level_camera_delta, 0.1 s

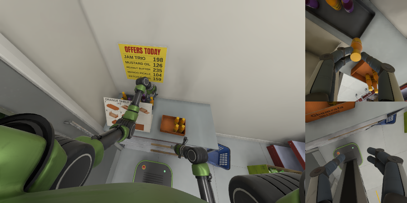R 193 786 130, 17 98 12, 91 -11 -40, 53, tips 0 -36 145, 12 34 147, -12 34 147. L -9 748 569, 0 100 0, 93 0 36, 16, tips 0 18 144, 12 -15 146, -12 -15 147. Base. Camera 948, 0 82 58, 100 0 0

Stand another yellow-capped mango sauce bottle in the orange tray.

R500500500500500500501t500500500i500500500m500500500 L556498468500500500485t500491497i500507497m500508497 B500500500
